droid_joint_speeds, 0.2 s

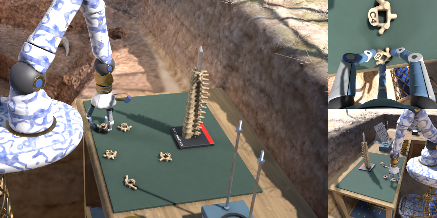R joints -37 35 -5 135 12 13 151, 321 160 26, -3 -3 -100, -64 -77 4, 39, tips 0 -25 146, 24 15 146, -25 15 146. Torso joints 575. Base. Camera 47 -1475 1110, 25 82 -52, 96 -26 6

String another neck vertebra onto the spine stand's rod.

[0.00, 0.00, 0.00, 0.00, 0.00, 0.00, 0.00, 0.83, 0.000, 0.000, 0.000, 0.000, 0.000, 0.000, 0.000, 0.000, 0.000, 0.000, 0.000, 0.000, 0.00]
